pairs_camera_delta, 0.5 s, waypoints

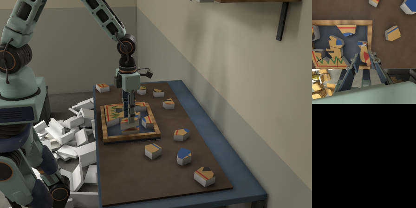R -106 44 1194, -1 90 44, 45 39 -80, 32. Base. Camera 683, 1 -90 -44

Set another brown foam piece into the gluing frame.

position x=-16 y=-7 z=+31 rotation rx=+0.9 ry=-15.5 rz=-7.3 grip=-3
